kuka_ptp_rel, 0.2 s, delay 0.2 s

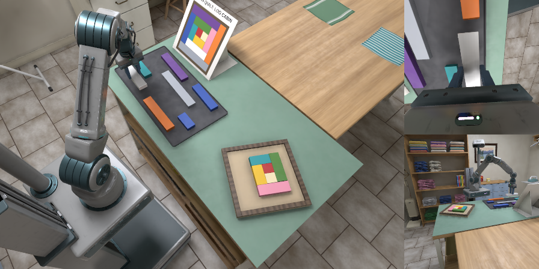R joints -25 39 21 97 -18 47 -26, 474 344 82, 0 0 -100, -98 18 0, 39. Torso joints 556. Base. Camera 64 -461 973, 38 35 -86, 69 -73 1

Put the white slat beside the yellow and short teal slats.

PTP_REL {A1 5.00, A2 -3.57, A3 -0.18, A4 5.46, A5 1.11, A6 -2.40, A7 -2.58}
GRIP(33.7)
